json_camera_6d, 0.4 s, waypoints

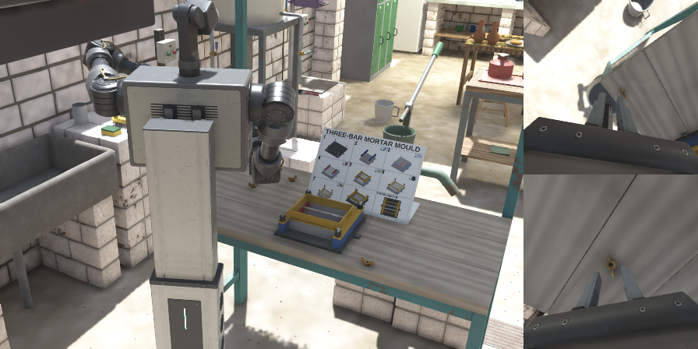R -34 -2 2335, -1 90 43, 36 40 -84, 36. L -381 -82 2144, -1 90 43, 98 -9 20, 20. Base. Camera 1933, 1 -90 -43
{"right": {"position": [-0.034, -0.002, 2.335], "rotation": [0.935, -0.148, 0.323, 0.355, 0.405, -0.843], "gripper": 0.036}, "left": {"position": [-0.381, -0.082, 2.144], "rotation": [-0.219, -0.426, 0.878, 0.976, -0.085, 0.201], "gripper": 0.020}, "base": [0.000, 0.000, 0.000]}

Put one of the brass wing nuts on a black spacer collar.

{"right": {"position": [-0.034, 0.041, 2.355], "rotation": [0.935, -0.148, 0.322, 0.354, 0.406, -0.843], "gripper": 0.036}, "left": {"position": [-0.381, -0.082, 2.144], "rotation": [-0.218, -0.426, 0.878, 0.976, -0.085, 0.202], "gripper": 0.020}, "base": [0.000, 0.000, 0.000]}
